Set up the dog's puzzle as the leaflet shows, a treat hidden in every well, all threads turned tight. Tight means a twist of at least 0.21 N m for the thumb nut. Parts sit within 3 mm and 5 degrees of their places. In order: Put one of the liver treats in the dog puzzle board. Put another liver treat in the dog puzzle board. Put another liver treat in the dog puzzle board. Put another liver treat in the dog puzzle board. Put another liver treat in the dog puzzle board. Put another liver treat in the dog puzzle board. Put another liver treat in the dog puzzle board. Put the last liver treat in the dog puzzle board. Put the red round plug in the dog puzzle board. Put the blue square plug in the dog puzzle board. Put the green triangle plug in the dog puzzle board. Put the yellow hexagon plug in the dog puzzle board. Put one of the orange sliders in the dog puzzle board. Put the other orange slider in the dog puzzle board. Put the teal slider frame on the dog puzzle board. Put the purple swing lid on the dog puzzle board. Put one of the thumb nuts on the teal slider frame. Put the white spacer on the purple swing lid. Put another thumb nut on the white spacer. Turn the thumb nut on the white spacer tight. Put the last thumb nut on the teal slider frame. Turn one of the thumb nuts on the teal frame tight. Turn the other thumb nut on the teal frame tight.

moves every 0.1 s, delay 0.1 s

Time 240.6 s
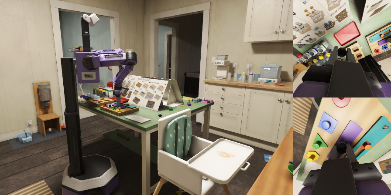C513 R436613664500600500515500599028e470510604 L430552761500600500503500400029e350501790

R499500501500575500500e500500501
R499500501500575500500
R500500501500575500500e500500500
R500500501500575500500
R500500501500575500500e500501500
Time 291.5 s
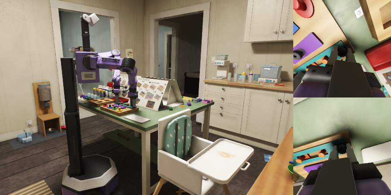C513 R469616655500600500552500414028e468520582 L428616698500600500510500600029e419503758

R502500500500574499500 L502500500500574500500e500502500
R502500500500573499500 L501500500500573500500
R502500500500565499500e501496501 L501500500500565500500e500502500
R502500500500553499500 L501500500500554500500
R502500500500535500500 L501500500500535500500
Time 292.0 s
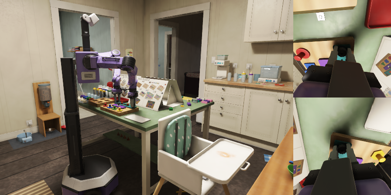C513 R469616655500600500454500411028e468518583 L428616698500600500591500542029e419504758

hold
hold
hold
hold
hold
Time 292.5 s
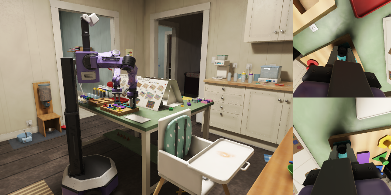C513 R469616655500600500429500429028e468518584 L428616698500600500599500513029e419504758

R501500500
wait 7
R500500500500500500510 L501500500500500500510
L501500500500500500509
hold
R500500500
R500500500500496500500 L499500500500496500500
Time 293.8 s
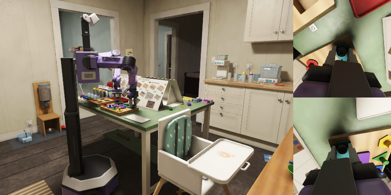C513 R469616655500600500429500430038e468518584 L428616698500600500599500513038e419504758

R500500500500482500500 L499500500500482500500
R501500500500465500500e499503498 L500500500500465500500e500500500
R501500499500447500500 L500500500500447500500
R501500499500436500500e499505496 L500500500500436500500e500500500
R500500499500430500500 L500500500500429500500e500500500
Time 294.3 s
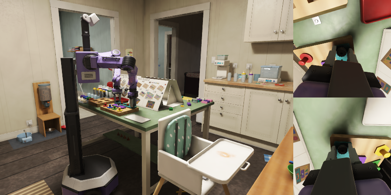C513 R469616655500600500455500411038e468518583 L428616698500600500590500544038e419503758

R500500500500427500500 L500500500500427500500
R500499500500426500500e499505497 L500500500500426500500e500499500
R500500500500426500500 L500500500501426500500e501500498
R499500500500427500500 L500500500501426500500
R499500500500427500500e499505498 L500499500501426500500e500501500
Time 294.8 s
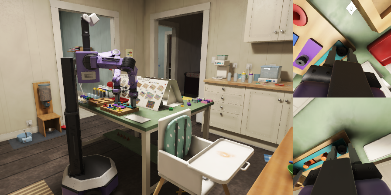C513 R470616655500600500552500415038e468520582 L428616698500600500509500600038e419503758

R500499500500427499500 L500499500500426499500
R500500500500426499500e499506498 L499500500500426499500e500501500
R500500500499426499500 L499500500500426500500
R500500500499426500500e499506498 L500500500500425500500e500501500
R500500500499427500500 L500500500500425500500
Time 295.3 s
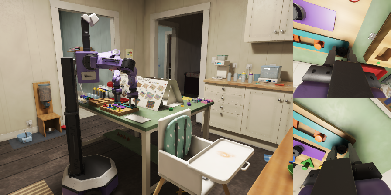C513 R469616655500600500600500503038e467522581 L428616698500600500418500558038e419503757

R500500500500427500500e498506497 L500500500500425500500e500500500
R500500500500426500500 L500500500500426500500
R500500500500426500500e498505497 L500500500500426500500e500500500
R500500500500426500500 L500500500500426500500
R500500500500427500500e499505497 L500500500500426500500e500501501
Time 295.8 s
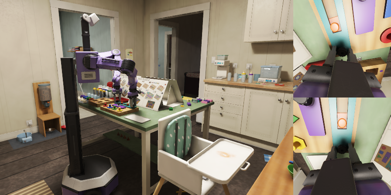C513 R469616655500600500547500588038e467523581 L428616698500600500410500457038e420502757

R500500500500427500500 L500500500500426500500
R500500500500426500500e499505497 L500500500500426500500e500500500
R500500500500426500500 L500500500500426500500e500500500
R500500500500428500500 L500500500500428500500
R500499500500437500500e499503498 L500499500500436500500e500500500
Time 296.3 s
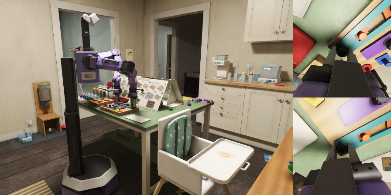C513 R469616655500600500447500585038e466525580 L428616698500600500493500400038e420502757

R500500500500449500500 L500500500500448500500
R500500500500468500500 L499500500500467500500
R500500500500484500485 L499500500500483500486
hold
hold
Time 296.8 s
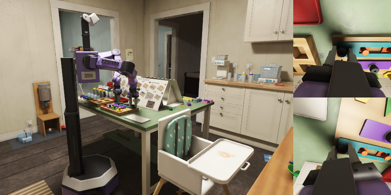C513 R469616655500600500406500535029e466526579 L428616698500600500557500418029e420502756

hold
R501500499500500499492 L500500500500501500492
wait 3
R501500499500517500500 L500500500500516500500e499501502
R501500499500534500500 L500500500500534500500
R501500499500553500500e500499500 L500500500500553500500e499502502
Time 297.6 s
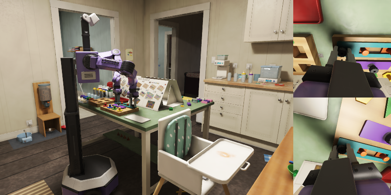C513 R469616655500600500407500536029e466526579 L428616698500600500555500416029e420502756

R501500499500564500500 L500500500500564500500
R501500499500571500500e501498501 L500500500500570500500e500501501
R501500499500574500500 L500500500500573500500
R501500499500575500500e501498501 L500500501500574500500e499502502
R501500500500575500500 L500500501500575500500
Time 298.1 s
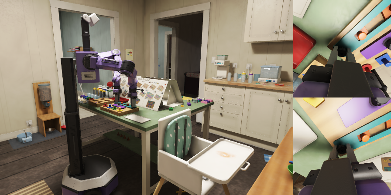C513 R469616655500600500466500594029e467525580 L428616698500600500472500404029e420502756

R501500500500575500500e500498501 L500500501500574500500e498502504
R501500500500575500500 L500500501500574500500
R501500500500575500500e500497501 L500500501500574500500e499501502
R501500500500575500500 L500500502500575501500e499501502
R501500500500575500500 L500500502500574501500
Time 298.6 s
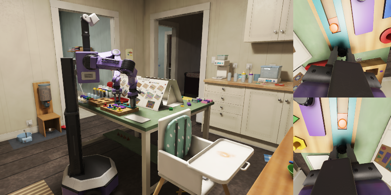C513 R469616655500600500565500576029e467523581 L428616697501600500403501477029e420503757

R501500500500575500500e501496501 L501500502500574501500e499501502
R501500500500575500500 L501500502500574500500
R501500500500575500500e500497501 L501500502500574500500e499501501
R501500500500574500500 L501500501501574500500e500501501
R501500500500574499500 L501500501500574500500
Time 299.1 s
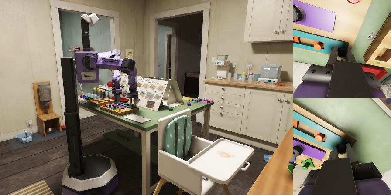C513 R469616655500600500598500482029e467521582 L428616697500600500432500574029e420503757

R501500500500574499500e501496501 L502500501500574500500e500501500
R501500500500575499500 L502500501500575500500
R501500500500574499500e501497502 L502500501500575500500e500500500
R502500500500574500500 L502500501500574500500e500500500
R502500500500574500500 L502500500500574500500e499503503
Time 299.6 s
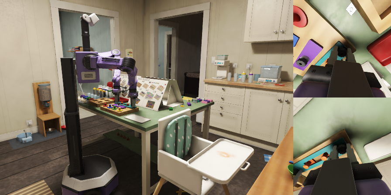C513 R469616655500600500533500406029e468520583 L428616698500600500531500595029e420503757

R502500500500572500500 L502500500500573500500
R502500500500564500500e501494502 L501500500500565500500
R502500500500553500500 L501500500500554500500
R502500500500535500500 L501500500500535500500
hold
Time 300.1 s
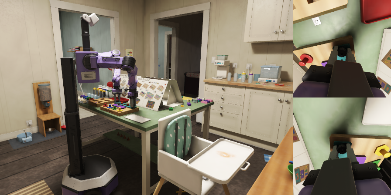C513 R469616655500600500442500419029e468518584 L428617698500600500596500529029e419503757

hold
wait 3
R501500500500500500500
hold
hold
hold
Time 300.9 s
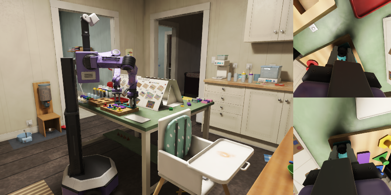C513 R469616655500600500429500430029e468517584 L428617698500600500599500513029e420503757

R500500500500500500500
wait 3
R500500500500500500510 L501500500500500500510
R500500500500500500509 L501500500500500500509
hold
R500500500
R500500500500496500500 L499500500500496500500
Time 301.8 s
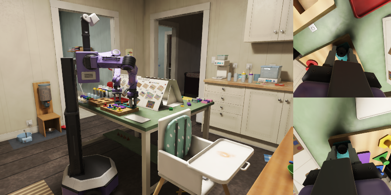C513 R469616655500600500429500430038e468517584 L428617698500600500599500513038e420503757

R501500500500481499500 L499500500500482500500
R501500499500464499500e499503498 L500500500500465500500e500500500
R501500499500447500500 L500500500500447500500
R500500499500436500500e499506496 L500500499500436500500e500500501
R500500500500430500500 L500500499500429500500
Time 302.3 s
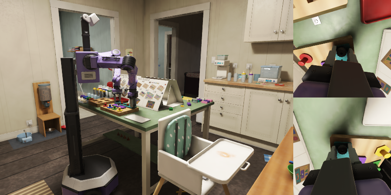C513 R469616655500600500455500411038e468518584 L428617698500600500590500544038e420503757

R500500500500427500500e499506497 L500500500500427500500e500500500
R500500500499426500500 L500500500500426499500e500500500
R500500500499426500500 L500500500500426499500
R500500500499427500500e499505498 L499500500500426500500e500500500
R500500500500427500500 L500499500500426500500e500500500
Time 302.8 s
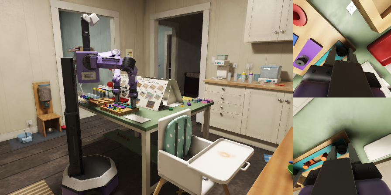C513 R470617655500600500552500415038e468520583 L428617698500600500509500600038e420503757

R500500500500427500500 L500499500500426500500
R500500500500426500500e499505497 L500500500500426500500e500500500
R500499500500426500500 L500500500500426500500e500501500
R499500500500426500500 L500500500500425500500
R500500500500426500500e499504498 L500500500500425500500e500501500
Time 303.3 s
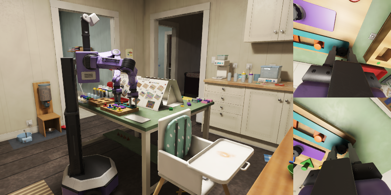C513 R470616655500600500600500503038e467522581 L428617698500600500418500557038e420503757

R500500500500427499500 L500500500500426500500
R500500500500427499500e499505498 L499500500500426500500e500501500
R500499500500427499500e499504499 L499500500500426500500
R500500500499426500500e499505498 L500500500500426500500
R500500500499426500500 L500500500500426500500
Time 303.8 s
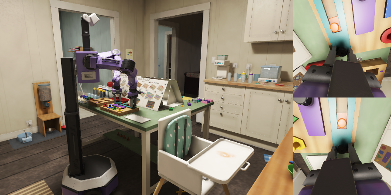C513 R470616655500600500548500588038e467523581 L428617698500600500410500457038e420503757

R500500500500426500500e499505498 L500500500500426500500e501499498
R500500500500426500500 L500500500500426500500e500500500
R500500500500426500500 L500500500500426500500
R499500500500429500500e499504498 L500500500500428500500e500500501
R500500500500437500500 L500500500500436500500
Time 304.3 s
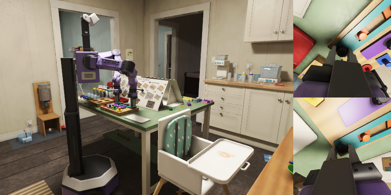C513 R470616655500600500447500585038e467525580 L428617698500600500493500400038e420502756

R500500500500449500500 L500500500500448500500
R500500500500467500500 L500500500500467500500
R500500500500484500486 L500499500500483500486
hold
hold
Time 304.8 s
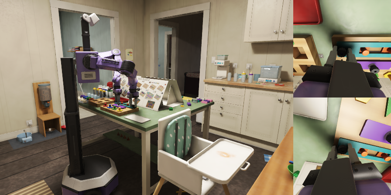C513 R469617655500600500406500534029e466525580 L428617698500600500557501418029e420502756

hold
R501499500500500500492 L499500500500500500492
Re499503498
hold
hold
hold
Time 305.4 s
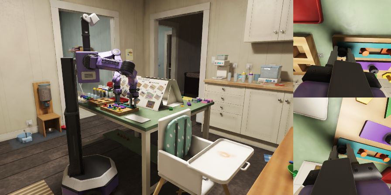C513 R469617655500600500406500533029e466526580 L428617698500600500558501419029e420502756

R501499500500503500500 L499500500500503500500e499502503
R501499500500517500500 L499500500500517500500e499503503
R501499500500534500500 L499500500500534500500
R501499500500552500500e501497501 L499500500500553500500e499502503
R501499500500565500500 L499500500499565500500
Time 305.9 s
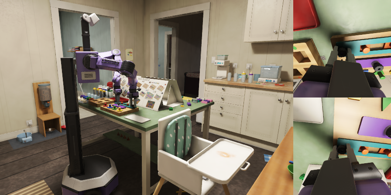C513 R469617655500600500415500553029e466525580 L428617698500600501539501408029e420502756

R501500500500572500500e501497502 L499500500499572500500
R501500500500575500500 L499500500500575500500
R501500500500576500500e500498500 L499500501500576500500e499500502
R501500500500576500500 L499500501500577501500
R501500500500576500500e500498500 L499500501500577501500e499502502
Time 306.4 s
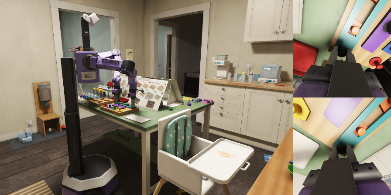C513 R469617655500600500499500600029e467524581 L428617697501600500442500418029e420502756

R501500500500576500500 L499500501500576501500
R501500500500576500500e500497500 L500500502500576500500e499500501
R501500500500576500500 L500500502500576500500e499501501
R501500500500576499500 L500500502501577500500e499500503
R501500500500576499500 L500500502501576500500
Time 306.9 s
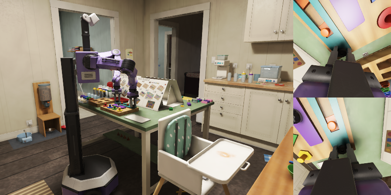C513 R469617655500600500587500550029e467523581 L428617697500600500401500512029e420503756

R501500500500576500500e501496501 L501500502501576500500e500500501
R501500500500575500500 L501500502501576500500
R501500500500575500500e501497501 L501500502501577500500e500501501
R501500500500573500500 L501500501500575500500
R501500500500565500500e500497501 L501500501500567500500e499502501
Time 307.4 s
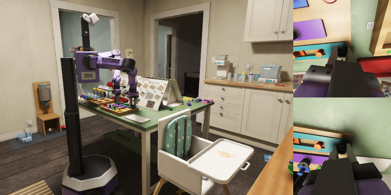C513 R469617655500600500585500447029e468521582 L428617697500600500463500593029e420503757

R501500500500555500500 L501500501500556500500
R501500500500543500500 L502500501500544500500
R501500500500534500500e500499499 L502500501500534500500
R501500500500528500500 L502500500500528500500
R501500500500526500500 L501500500500525500500e500501501
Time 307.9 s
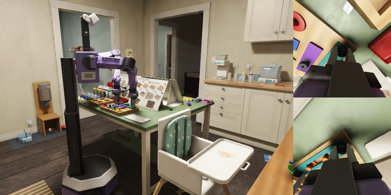C513 R469617655500600500532500405029e468519583 L428617698500600500533500594029e420503757

R501499500500525500500 L501500500500525500500
R501499500500524500500 L501500500500524500500
R501499500500524500500e500499500 L501500500500525500500
R501499500500524500500 L501500500500525500500
R501499500500525500500 L501500500500525500500e499502502
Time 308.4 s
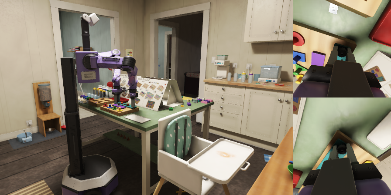C513 R469617655500600500497500400029e468519583 L428617698500600500563500577029e420503757

R501499500500524499500 L501500500500523500500
R501499500500517499500 L501500500500517500500
hold
R500499500500504500500
L500500501500501500504
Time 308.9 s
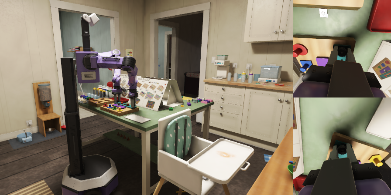C513 R470617655501600500473500404029e468518583 L428617698500600500580500560028e420503757

hold
hold
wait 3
L500500501500506500500
L500500501500512500500
L500500501500517500500
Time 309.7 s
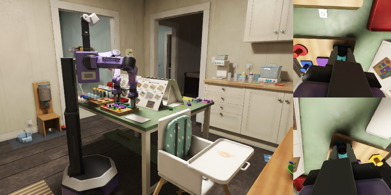C513 R470617655500600500472500404029e468518583 L428617698500600500581500558028e420503757

L500500501500518500500
L500500501500514500500
hold
hold
hold
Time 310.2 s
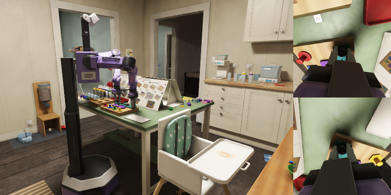C513 R470617655500600500472500404029e468518583 L428617698500600500591500541029e420503757

hold
R500500500500507500500
R500500500500514500500
R500500500500520500500e500501501
R500500500500521500500
